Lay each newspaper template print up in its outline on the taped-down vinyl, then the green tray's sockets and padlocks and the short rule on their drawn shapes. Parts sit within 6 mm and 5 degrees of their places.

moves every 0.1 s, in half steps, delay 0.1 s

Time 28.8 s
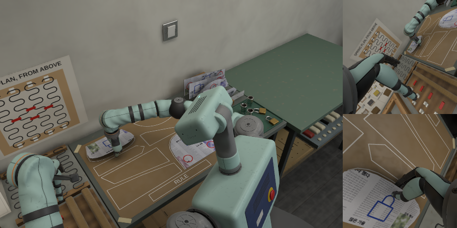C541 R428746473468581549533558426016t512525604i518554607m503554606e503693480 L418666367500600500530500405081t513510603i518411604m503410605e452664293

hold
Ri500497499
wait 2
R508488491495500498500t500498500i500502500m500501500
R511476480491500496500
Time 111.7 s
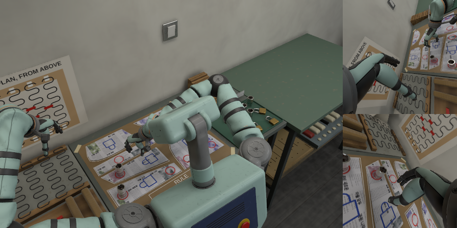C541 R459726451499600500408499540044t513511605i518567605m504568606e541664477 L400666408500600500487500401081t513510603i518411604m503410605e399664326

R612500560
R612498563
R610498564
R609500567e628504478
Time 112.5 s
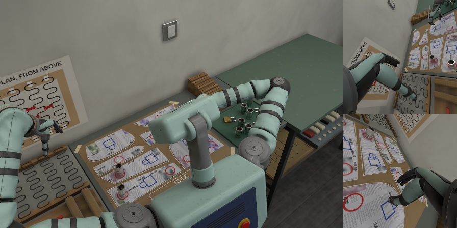C541 R507726479499600500408499540044t513511605i518567605m504568606e598667475 L400666408500600500487500401081t513510603i518411604m503410605e399665326

R620498545
R622500537
R624500528
R627498525
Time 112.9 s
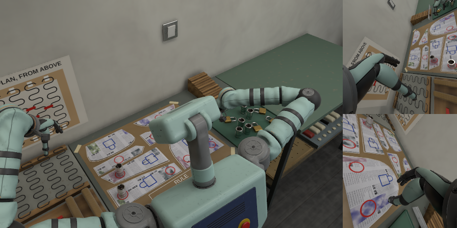C541 R533726488499600500408499540044t513511605i518567605m504568606e621668457 L400666408500600500487500401081t513510603i518411604m503410605e399665326

R625498519e555510414
R623498515e544516420
R612500510e532514431
R596504508e521514447
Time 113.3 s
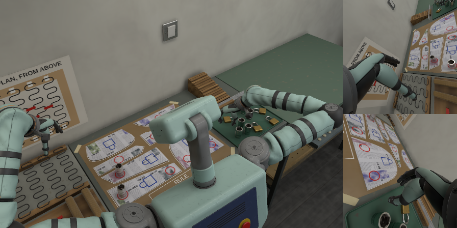C541 R559726492499600500408499540044t513511605i518567605m504568606e633671437 L400666408500600500487500401081t513510603i518411604m503410605e399664326

R567516505
R540526502
R519524501
R508516498
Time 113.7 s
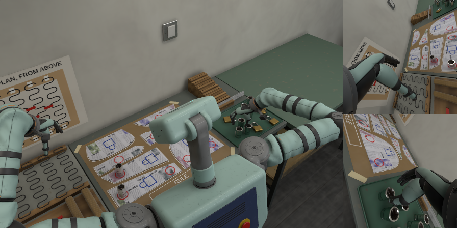C541 R572731494499600500408500540044t513511605i518567605m504568606e637673428 L400666408500600500487500401081t513510603i518411604m503410605e399664326

R502506496
R501500497
hold
hold
hold
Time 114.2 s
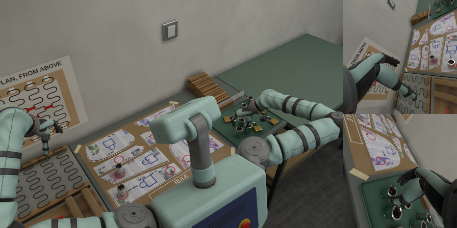C541 R572732493500600500408500540044t513511605i518567605m504568606e637673428 L400666408500600500487500401081t513510603i518411604m503410605e399664326

hold
hold
R498496497
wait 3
R502514499t500505500i500495500m500495500
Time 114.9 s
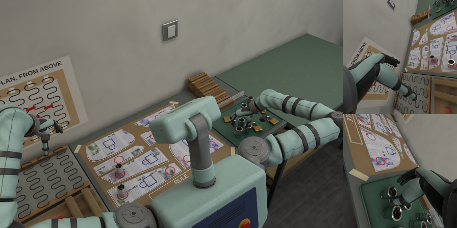C541 R572732493500600500408500540044t513511605i518567605m504568606e637673428 L400666408500600500487500401081t513510603i518411604m503410605e399664326

R502530499
R501532497t500505500i500495500m500495500
R501526497t500505500i500495500m500494500
R502516499t500504500i500495500m500494500
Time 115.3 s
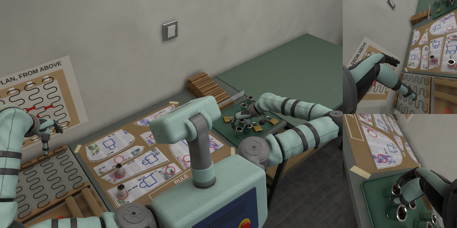C541 R572739493500600500408500540034t513516605i518562605m504563606e636673430 L400666408500600500487500401081t513510603i518411604m503410605e399664326

R502508499t500504500i500495500m500494500
R501502497t500501500i500499500m500499500
R501500497t500507498i500496499m500498499
Rt501514497i499493498m500497498
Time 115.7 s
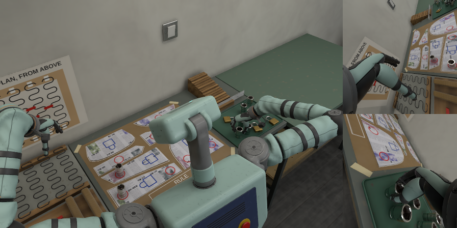C541 R572741493500600500408500540028t513518605i518559605m504559606e636673431 L400666408500600500487500401081t513510603i518411604m503410605e399664326

Rt501517496i499490498m500495498
Ri499491497
Rt502517496i500489497m500494498
R502492499
R502466499
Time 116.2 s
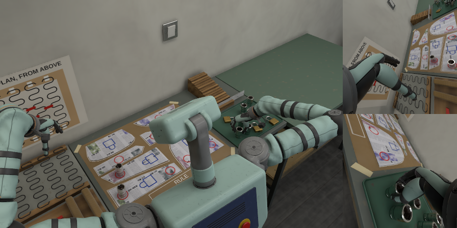C541 R572741493500600500408500540026t513519604i518558605m503558605e636673431 L400666408500600500487500401081t513510603i518411604m503410605e399664326

R496436498
R481412495t501511497i499493498m500496499e502498495
R457406492t501513497i499492498m500495499e497494511
R421438490t501515496i499491498e483486544
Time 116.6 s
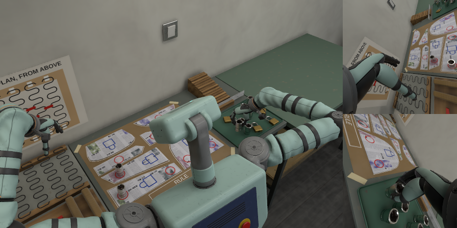C541 R568724493500600500408500540026t513519604i518558605m503558605e636672429 L400665408500600500487500401081t513510603i518411604m503410605e399664326

R391478486t501516495i499490497m501494498e470482572
R378494484t501516496e460484587
R375498479i499489497
R377498473t500516496
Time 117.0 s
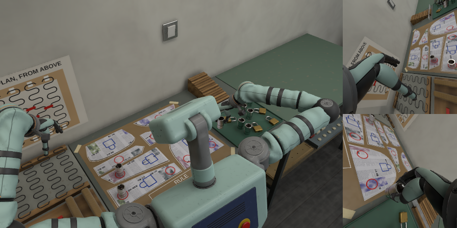C541 R545721490501600500408501540026t513520604i518558605m503558605e631669442 L400666408500600500487500401081t513510603i518411604m503410605e399664326

R378498471
R377498469
R377498466
R378498463e389492579
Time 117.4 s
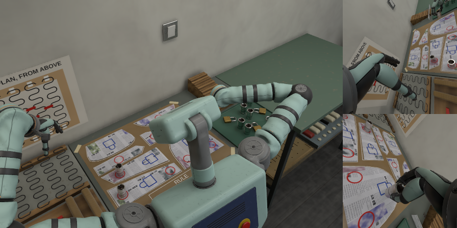C541 R515722483501600500408501540026t513520604i518558605m503558605e609668468 L400666408500600500487500401081t513510603i518411604m503410605e399664326

R379498461
R382498461
R382498461
R382498461
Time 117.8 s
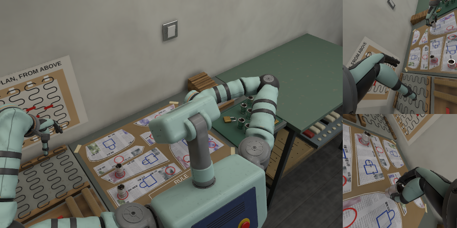C541 R488722475501600499408501540026t513520604i518558605m503558605e581666481 L400666408500600500487500401081t513510603i518411604m503410605e399664326

R382498461
R380498462
R381498464
R382498466e377504478
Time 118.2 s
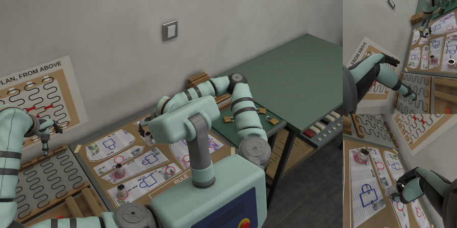C541 R461722467501600499408501540026t513520604i518558605m503558605e552666481 L400666408500600500487500401081t513510603i518411604m503410605e399664326

R383502468e380508467
R392510472
R408524476
R441546485
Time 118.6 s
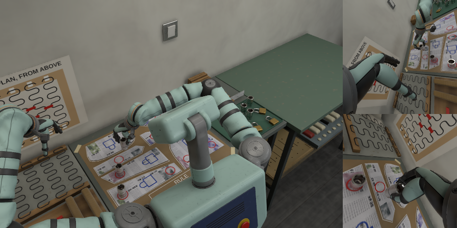C541 R439724461501600499408501540026t513520604i518558605m503558605e533668476 L400666408500600500487500401081t513510603i518411604m503410605e399664326

R472558495
R493556499
R502548499
R504532500 L503496498
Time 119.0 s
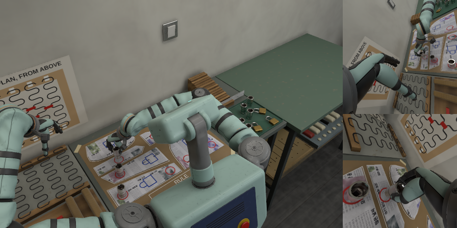C541 R432738460500600500408501540026t513520604i518558605m503558605e524678473 L400666408500600500487500401081t513510603i518411604m503410605e399664326

R502516499
R502506499
hold
hold
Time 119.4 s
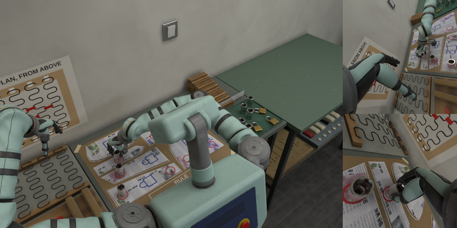C541 R432741460500600500408500540026t513520604i518558605m503558605e524679473 L400666408500600500487500401081t513510603i518411604m503410605e399664326

hold
hold
R504496500
R505496502
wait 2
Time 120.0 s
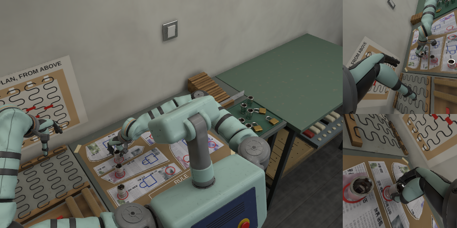C541 R433741460500600500408500540026t513520604i518558605m503558605e524679473 L400666408500600500487500401081t513510603i518411604m503410605e399664326

hold
R503498498t500508498i500495499m500497499
Rt500501500i500499500m500499500
Rt500499500i500501500m500501500
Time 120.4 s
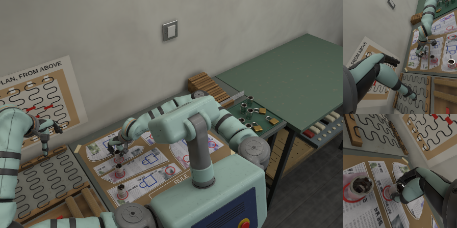C541 R433741460500600500408500540028t513518604i518559605m503559605e524679473 L400666408500600500487500401081t513510603i518411604m503410605e399664326

Rt500499500i500502500m500502500
Rt500498500i500502500m500502500
Rt500497500i500503500m500503500
Rt500493500i500507500m500508500
Rt500494500m500507500
Rt500496500
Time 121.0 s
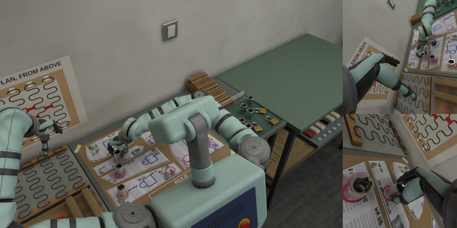C541 R433741460500600500408500540036t513515604i518563605m503563606e524680473 L400666408500600500487500401081t513510603i518411604m503410605e399664326

hold
hold
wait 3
R503478501
R503446501
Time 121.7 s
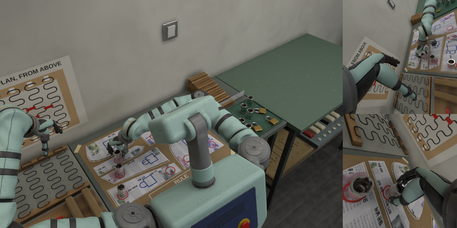C541 R433739460500600500408500540044t513511604i518567605m503568606e524679473 L400666408500600500487500401081t513510603i518411604m503410605e399664326

R524430510500506500500
R561436527500518500500e548446516
R591454543500526500500
R609478555500530500500
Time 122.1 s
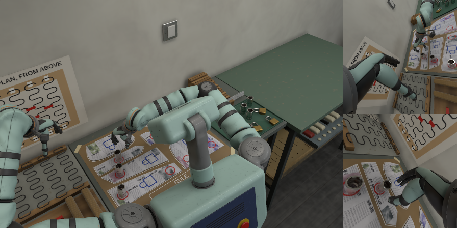C541 R441728464500600500412500548044t513511604i518567605m503568606e530670475 L400666408500600500487500401081t513510603i518411604m503410605e399664326

R619492559500534500500
R620498558499536498500
R620498558501536497500
R620498558501536497500
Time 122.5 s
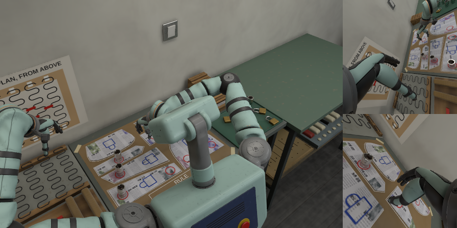C541 R470726479499600501429499571044t513511604i518567605m503568606e557664481 L400666408500600500487500401081t513510603i518411604m503410605e399664326

R620498558498534497500
R620498558499534498500
R621500560499536498500e595496485
R621500560499536498500
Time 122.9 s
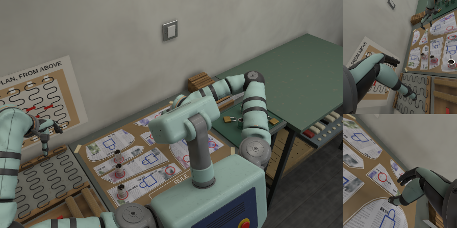C541 R492726490499600500447499585044t513511604i518567605m503568606e575663481 L400666408500600500487500401081t513510603i518411604m503410605e399664326

R620498558499536498500
R620500558501536497500
R619500559501536497500
R619500559499536498500
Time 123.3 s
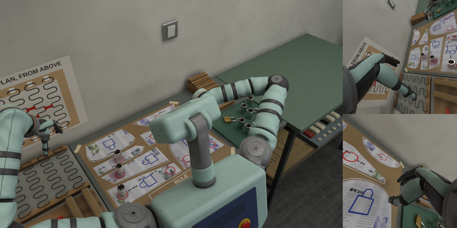C541 R518726503499600500472499596044t513511604i518567605m503568606e596664475 L400666408500600500487500401081t513510603i518411604m503410605e399664326

R620498558499534498500
R620498558501534497500
R620498558501536497500
R619498559502536499500
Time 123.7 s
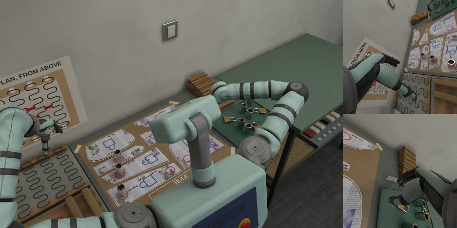C541 R547726518499600500501500600044t513511604i518567605m503568606e615667463 L400666408500600500487500401081t513510603i518411604m503410605e399664326

R619498559502536499500
R620498558501536497500
R614498555499532498500
R604498549502530499500
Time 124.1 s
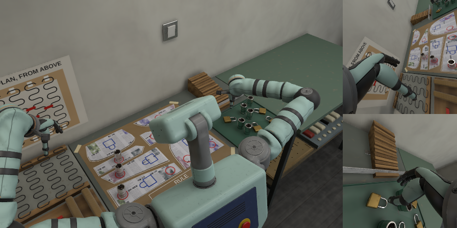C541 R570726529500600500524501597044t513511604i518567605m503568606e620668458 L400666408500600500487500401081t513510603i518411604m503410605e399664326

R582506539502524499500
R553520525502516499500
R528526514502510499500
R512520505
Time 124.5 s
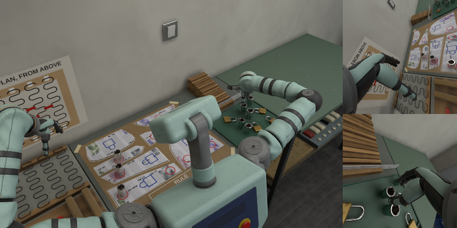C541 R586730537499600500540500592044t513511604i518567605m503568606e621669457 L400666408500600500487500401081t513510603i518411604m503410605e399664326

R504512500
hold
R501498497
hold
hold
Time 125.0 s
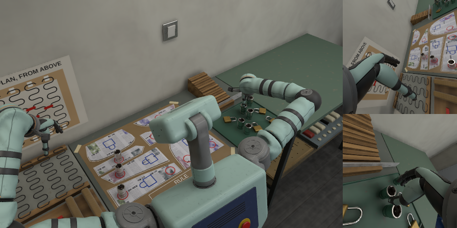C541 R586732538500600500540500592044t513511604i518567605m503568606e621669457 L400666408500600500487500401081t513510603i518411604m503410605e399664326

hold
hold
R498496497
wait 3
R501512497t500506500i500495500m500495500
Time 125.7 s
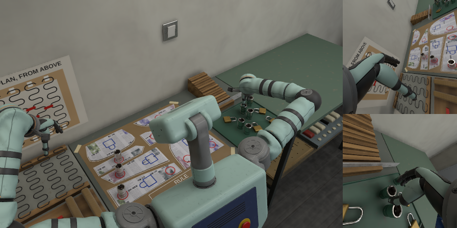C541 R586732537500600500540500592044t513511604i518567605m503568606e621669457 L400666408500600500487500401081t513510603i518411604m503410605e399664326

R500528496
R501532497t500506500i500495500m500495500
R499526498t500505500i500495500m500494500
R499516498t500504500m500494500
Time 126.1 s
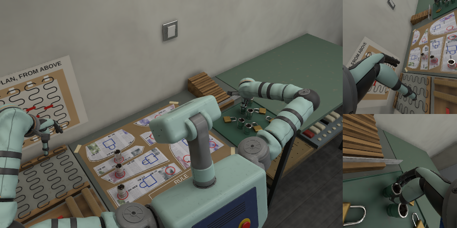C541 R586738537500600500540500592033t513517605i518562605m503563606e620670458 L400666408500600500487500401081t513510603i518411604m503410605e399664326

R501508497t500504500i500501500m500494500
R501502497t500500499i499500500m500499500
Rt500506499i499495499m501498499
Rt501511497i500492498m501497498
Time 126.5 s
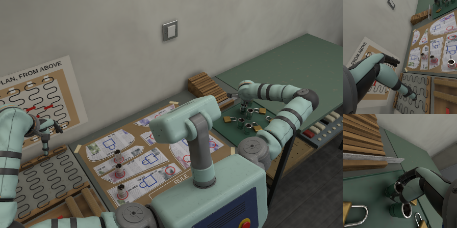C541 R586741537500600500540500592028t513519604i518561605m503559606e620671459 L400666408500600500487500401081t513510603i518411604m503410605e399664326

Rt500509498i500494499
Rt500510498i500494499m500496499
hold
R501492497t501510498
R501468497i499493499
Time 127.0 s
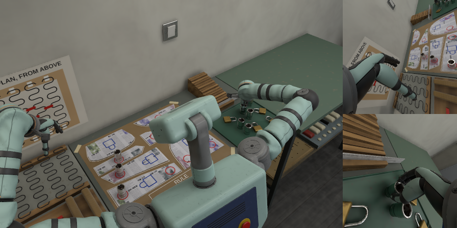C541 R586741537500600500540500592027t513520604i518560605m503558605e620671459 L400666408500600500487500401081t513510603i518411604m503410605e399664326

R499438498t501512498i499492499m500495499
R485412497500498500500t501513497i499491498m500495498
R462404494500494500500t501514497i500490498m500494498
R425434494500490500500t501516496
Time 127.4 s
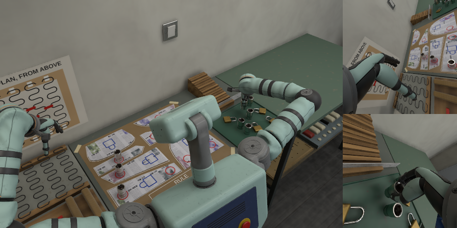C541 R583726537499600500539500592026t513520604i518560605m503558605e621669457 L400666408500600500487500401081t513510603i518411604m503410605e399664326

R392474492499486498500
R379494493500484500500
R378498491500484500500e437494552
R379498490500484500500
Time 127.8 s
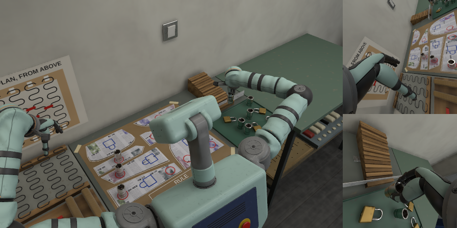C541 R563721536500600500530500595026t513521604i518559605m503558605e614669465 L400666408500600500487500401081t513510603i518411604m503410605e399664326

R379496490501482502500
R379498490501482502500
R379498490501484502500
R379498490500484500500
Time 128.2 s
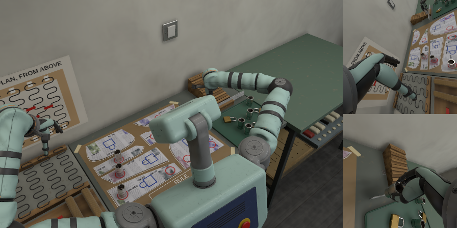C541 R533722534500600500516500599026t513521604i518559605m503558605e593668477 L400666408500600500487500401081t513510603i518411604m503410605e399664326

R379496490500482500500
R379496490501482502500e401500524
R382498491501484502500
R382496491503484501500
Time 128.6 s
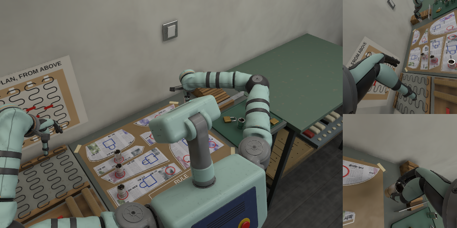C541 R505722533501600499503501600026t513521604i518560605m503558605e572668483 L400666408500600500487500401081t513510603i518411604m503410605e399664326

R385500492503484501500
R397514492501484502500
R414530494501486502500
R447544496502492503500
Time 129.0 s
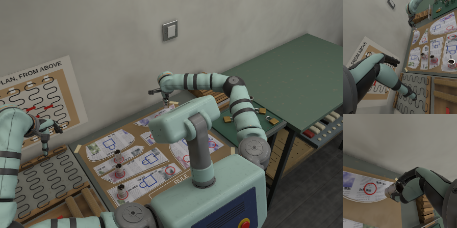C541 R480725531501600499491501600026t513521604i518560605m503558605e552673483 L400666408500600500487500401081t513510603i518411604m503410605e399664326

R478556498
R496554500
R503546501i499489497m501495498
R503530498
